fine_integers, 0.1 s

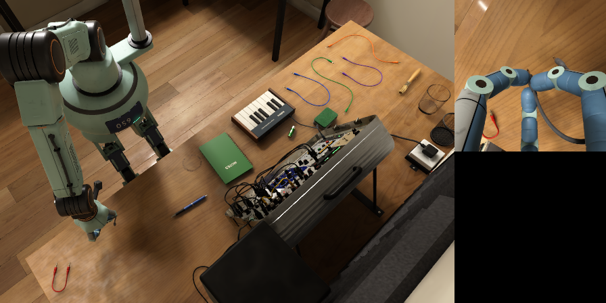R 344 -280 61, -13 -3 -99, 96 24 -14, 4, tips 0 -9 144, 9 4 133, -10 4 133. Base. Camera 880 -187 1099, -39 31 -87, 66 75 -3
34425,-27981,6148,-18784,-24050,1616,387,0,-935,14402,894,423,13320,-966,426,13296,0,0,0

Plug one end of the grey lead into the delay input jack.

34538,-27261,10349,-18774,-24032,1619,0,0,-716,14298,216,217,12875,-333,295,12906,11,3,-1
